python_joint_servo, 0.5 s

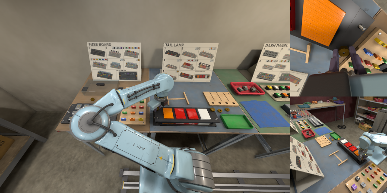R joints -81 65 -105 133 30 101 53, 371 110 74, -1 0 -100, -66 75 1, 25. Torso joints 431. Base. Camera 18 185 576, 66 1 -76, 2 -100 0
arm.servo_j([-1.409, 1.128, -1.838, 2.322, 0.523, 1.759, 0.934])
arm.gripper.move(0.025)
torso.move(0.431)
base.move(0.000, 0.000, 0.000)

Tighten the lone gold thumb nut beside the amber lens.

arm.servo_j([-1.331, 1.378, -2.016, 2.355, 0.361, 2.170, 1.714])
arm.gripper.move(0.014)
torso.move(0.430)
